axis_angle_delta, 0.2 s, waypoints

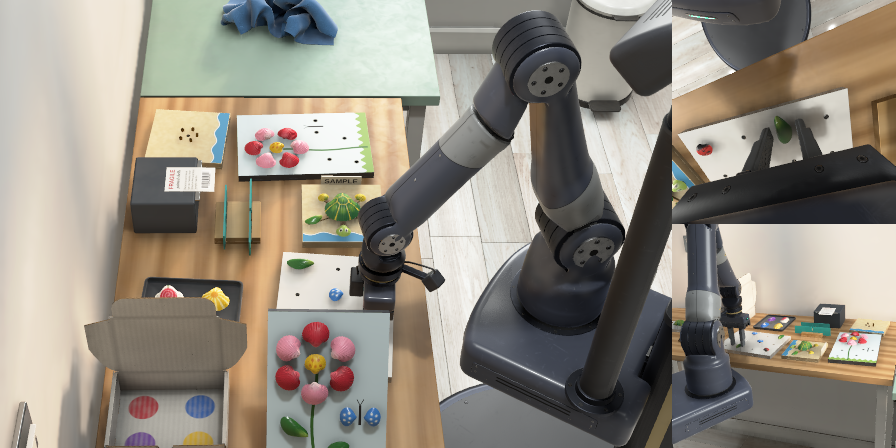R 292 215 835, 1 0 -100, -47 88 -1, 35. Camera -189 1253 2230, 33 -61 -72, -86 -51 4

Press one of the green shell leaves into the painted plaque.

position: 0.0 0.0 -0.5; rotation: 0.72 -0.69 -0.06 0.4
